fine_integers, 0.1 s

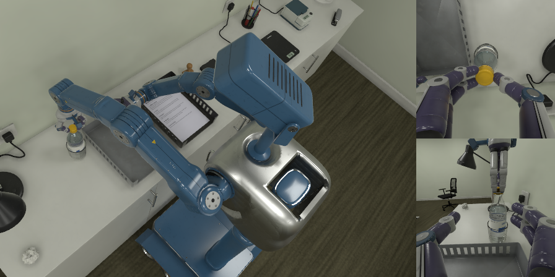R 621 169 208, 0 100 0, 100 0 0, 84, tips 0 -51 146, 12 50 147, -12 50 147. L 663 316 233, -1 -2 -100, 17 99 -2, 21, tips 0 20 145, 12 -19 146, -12 -19 146. Camera -5 667 1501, 19 -49 -85, -71 -67 23
62096,16855,20822,-12058,-12147,-12079,8364,0,-5110,14570,1152,4964,14672,-1151,4963,14672,66266,31631,23289,-2598,-31235,343,2136,0,1978,14537,1152,-1863,14582,-1151,-1873,14631

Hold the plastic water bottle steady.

62007,16829,20868,-12041,-12153,-12094,8414,0,-5136,14569,1151,4995,14671,-1152,4994,14671,66294,31644,26043,-2618,-31291,399,619,0,-404,13490,1151,58,13832,-1152,145,13841
